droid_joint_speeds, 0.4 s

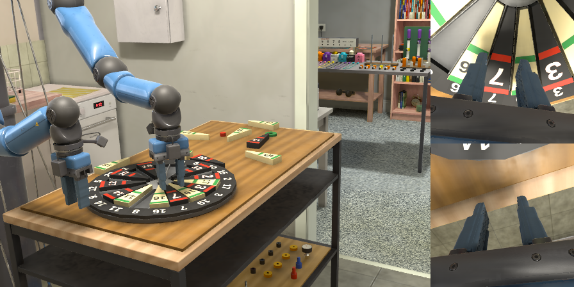R joints 3 13 104 0 -114 94, 505 -237 73, 4 0 -100, 99 -13 4, 39. L joints -24 50 41 0 -90 -12, 646 -35 71, 0 0 -100, 59 81 0, 39. Torso joints 750. Base. Camera 1437 -1093 569, -50 82 -29, 86 51 -5

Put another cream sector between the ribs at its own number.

[-0.01, 0.00, 0.01, -0.01, 0.00, 0.01, 0.58, 0.01, -0.02, 0.04, 0.01, -0.02, -0.01, 0.58, 0.000, 0.000, 0.010, 0.001]
